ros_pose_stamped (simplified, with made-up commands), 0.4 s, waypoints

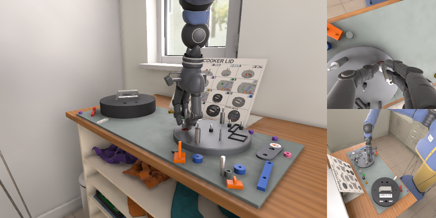R 706 -181 62, 2 15 -99, 9 98 15, 13, tips 0 -18 176, 15 17 178, -15 18 178. Base. Camera 362 -701 278, 43 86 -27, 89 -45 -1
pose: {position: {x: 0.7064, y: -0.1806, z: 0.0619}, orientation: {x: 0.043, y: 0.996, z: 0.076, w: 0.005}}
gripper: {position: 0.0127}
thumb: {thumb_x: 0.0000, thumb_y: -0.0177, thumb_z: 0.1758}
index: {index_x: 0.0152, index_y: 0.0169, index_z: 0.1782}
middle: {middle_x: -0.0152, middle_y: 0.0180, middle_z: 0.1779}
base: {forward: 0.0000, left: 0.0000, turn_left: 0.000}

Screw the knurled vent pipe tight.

pose: {position: {x: 0.7041, y: -0.1794, z: 0.0612}, orientation: {x: 0.393, y: 0.914, z: 0.092, w: 0.042}}
gripper: {position: 0.0007}
thumb: {thumb_x: 0.0000, thumb_y: -0.0104, thumb_z: 0.1737}
index: {index_x: 0.0152, index_y: 0.0096, index_z: 0.1756}
middle: {middle_x: -0.0152, middle_y: 0.0108, middle_z: 0.1753}
base: {forward: -0.0002, left: 0.0006, turn_left: 0.000}
